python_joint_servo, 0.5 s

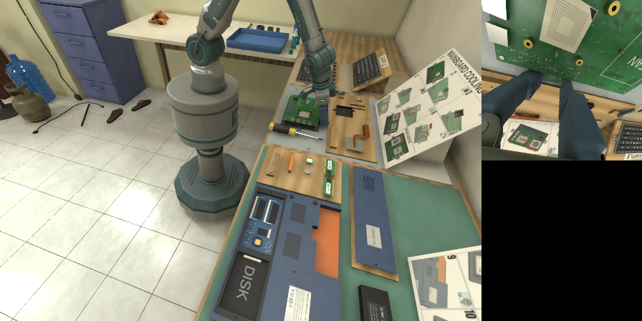R joints 22 28 117 36 23 -50, 553 -148 838, 33 11 -94, 5 99 14, 33. Torso joints 92. Base. Camera 321 -961 1360, -9 69 -72, 99 15 2
arm.servo_j([0.381, 0.491, 2.046, 0.635, 0.398, -0.868])
arm.gripper.move(0.033)
torso.move(0.092)
base.move(0.000, 0.000, 0.000)

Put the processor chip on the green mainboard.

arm.servo_j([0.366, 0.499, 1.995, 0.572, 0.406, -0.724])
arm.gripper.move(0.031)
